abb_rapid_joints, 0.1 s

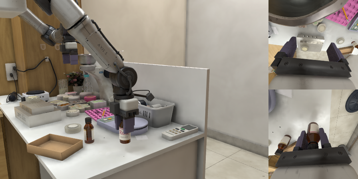R joints -8 69 -38 70 80 -40 -9, 241 -642 89, 0 0 -100, 0 -100 0, 37. L joints 50 13 -89 113 50 -98 97, 308 -41 279, 0 0 -100, 0 -100 0, 94. Torso joints 561. Camera -186 -1260 364, 60 78 -19, 79 -61 -2
T_ROB_R: MoveAbsJ [-8.1,68.8,-38.3,70.2,80.2,-40.1,-8.8], vmax, fine, tool0;
T_ROB_R: g_MoveTo 36.5;
T_ROB_L: MoveAbsJ [49.6,12.7,-88.6,112.9,50.5,-97.6,97.0], vmax, fine, tool0;
T_ROB_L: g_MoveTo 94.0;
Set_torso [561.3];

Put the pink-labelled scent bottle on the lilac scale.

T_ROB_R: MoveAbsJ [-6.2,70.9,-38.7,78.0,74.9,-43.6,0.6], vmax, fine, tool0;
T_ROB_R: g_MoveTo 33.0;
T_ROB_L: MoveAbsJ [49.6,12.7,-88.6,113.0,50.5,-97.6,97.0], vmax, fine, tool0;
